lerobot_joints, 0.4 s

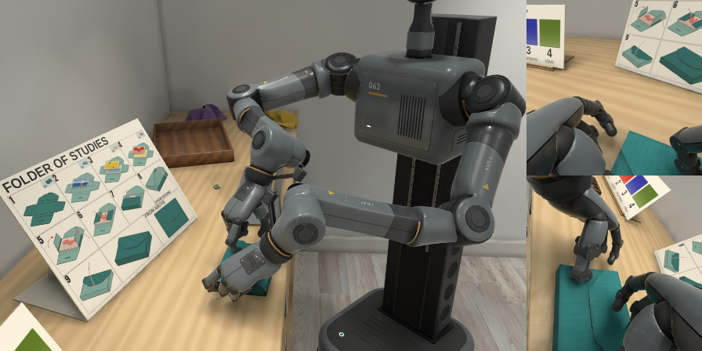R joints 65 46 -71 109 45 -78 79, 587 -35 51, -10 0 -99, 99 1 -10, 35, tips 17 11 112, 27 82 113, 6 44 75, -12 33 68. L joints 41 21 -28 82 45 -65 41, 681 30 26, -16 -51 -85, -99 12 11, 36, tips 18 -10 112, 27 -81 114, 6 -44 75, -12 -33 67. Torso joints 569. Base. Camera 1092 640 585, -58 -71 -40, -77 64 -3
{"right_j1.pos": 64.8, "right_j2.pos": 46.1, "right_j3.pos": -71.5, "right_j4.pos": 109.0, "right_j5.pos": 44.7, "right_j6.pos": -78.1, "right_j7.pos": 78.6, "right_grip.pos": 36, "right_thumb_x.pos": 17.2, "right_thumb_y.pos": 11.3, "right_thumb_z.pos": 112.2, "right_index_x.pos": 27.1, "right_index_y.pos": 81.7, "right_index_z.pos": 113.4, "right_middle_x.pos": 5.6, "right_middle_y.pos": 43.8, "right_middle_z.pos": 75.2, "right_ring_x.pos": -12.5, "right_ring_y.pos": 33.4, "right_ring_z.pos": 67.6, "left_j1.pos": 40.5, "left_j2.pos": 21.4, "left_j3.pos": -28.1, "left_j4.pos": 82.2, "left_j5.pos": 45.5, "left_j6.pos": -65.1, "left_j7.pos": 41.1, "left_grip.pos": 37, "left_thumb_x.pos": 18.3, "left_thumb_y.pos": -10.4, "left_thumb_z.pos": 112.1, "left_index_x.pos": 27.0, "left_index_y.pos": -81.5, "left_index_z.pos": 113.8, "left_middle_x.pos": 5.6, "left_middle_y.pos": -44.0, "left_middle_z.pos": 74.8, "left_ring_x.pos": -12.5, "left_ring_y.pos": -33.4, "left_ring_z.pos": 67.3, "t1.pos": 569.1, "forward.pos": 0.0, "left.pos": 0.0, "turn_left.pos": 0.0}

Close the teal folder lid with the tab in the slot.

{"right_j1.pos": 62.0, "right_j2.pos": 54.3, "right_j3.pos": -73.3, "right_j4.pos": 122.1, "right_j5.pos": 31.9, "right_j6.pos": -78.5, "right_j7.pos": 86.2, "right_grip.pos": 37, "right_thumb_x.pos": 17.2, "right_thumb_y.pos": 11.0, "right_thumb_z.pos": 112.2, "right_index_x.pos": 26.9, "right_index_y.pos": 81.5, "right_index_z.pos": 113.3, "right_middle_x.pos": 5.6, "right_middle_y.pos": 43.7, "right_middle_z.pos": 74.9, "right_ring_x.pos": -12.8, "right_ring_y.pos": 33.3, "right_ring_z.pos": 67.7, "left_j1.pos": 40.4, "left_j2.pos": 21.3, "left_j3.pos": -28.3, "left_j4.pos": 82.0, "left_j5.pos": 45.1, "left_j6.pos": -64.6, "left_j7.pos": 41.0, "left_grip.pos": 36, "left_thumb_x.pos": 17.4, "left_thumb_y.pos": -11.2, "left_thumb_z.pos": 112.8, "left_index_x.pos": 27.4, "left_index_y.pos": -81.4, "left_index_z.pos": 114.1, "left_middle_x.pos": 5.6, "left_middle_y.pos": -44.0, "left_middle_z.pos": 74.9, "left_ring_x.pos": -12.7, "left_ring_y.pos": -33.4, "left_ring_z.pos": 67.5, "t1.pos": 569.4, "forward.pos": 0.0, "left.pos": 0.0, "turn_left.pos": 0.0}
